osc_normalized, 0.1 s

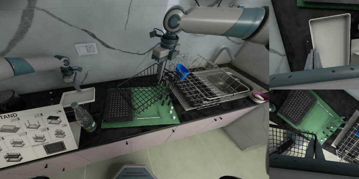R 552 -136 1197, 0 0 -100, 58 -82 0, 5. L 683 454 954, 0 -1 -100, -97 -26 0, 2. Base. Head 0 46. Camera 136 4 1530, 69 0 -72, 0 -100 0

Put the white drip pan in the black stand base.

[0.000, 0.000, 0.000, 0.000, 0.000, 0.000, 1.00, 0.000, 0.000, 0.000, 0.000, 0.000, 0.000, 1.00, -0.018, 0.083, -0.013, 0.000, 0.000]
